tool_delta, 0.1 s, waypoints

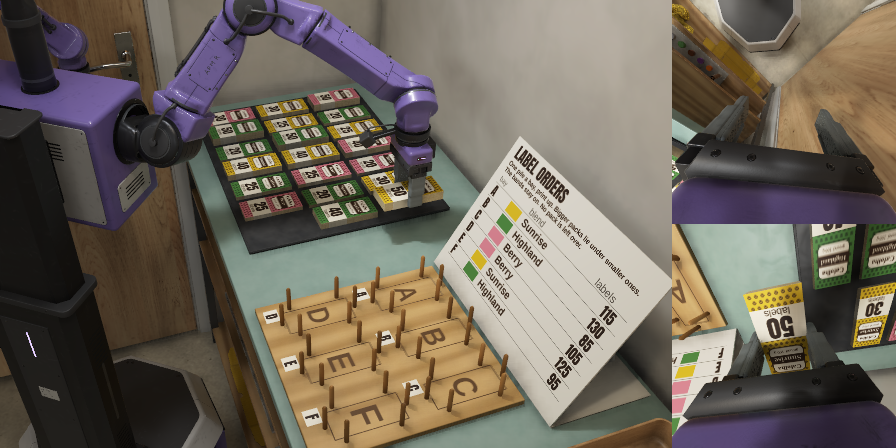R 145 864 1212, 0 100 0, -33 0 94, 57. L -593 896 1531, 0 100 0, -84 0 55, 94. Base. Camera 1831, 0 62 79, 100 0 0

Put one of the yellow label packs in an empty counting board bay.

R540411503500500499490 L501501500500500500500 B501500500
